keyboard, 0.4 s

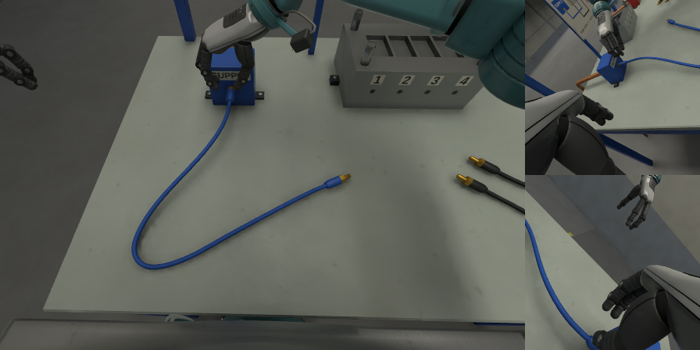R -69 312 394, -12 99 5, -99 -13 2, 28, tips 15 25 124, 24 68 126, 6 68 126. L -413 255 291, 0 100 0, -78 0 -63, 96, tips 15 12 123, 21 -104 125, 4 -107 125. Base. Head 1 59. Camera 420, 0 86 52, 100 0 0

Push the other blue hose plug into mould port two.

R> d2 f1 s2 e3 l1
